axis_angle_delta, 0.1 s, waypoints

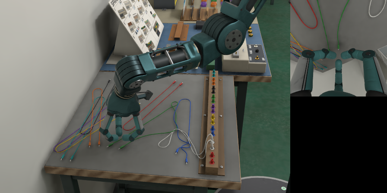R 517 225 37, 14 18 -97, -35 93 12, 15, tips 0 -16 137, 13 8 137, -14 8 137. Base. Camera 285 978 677, 16 -83 -54, -99 -16 -6

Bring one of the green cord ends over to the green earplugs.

position: 0.0 0.0 -2.2; rotation: -0.08 0.18 -0.98 0.5; gripper: 1.5; thumb: 0.0 0.0 0.0; index: 0.0 0.0 0.0; middle: 0.0 0.0 0.0
base: 0.0 0.0 0.0
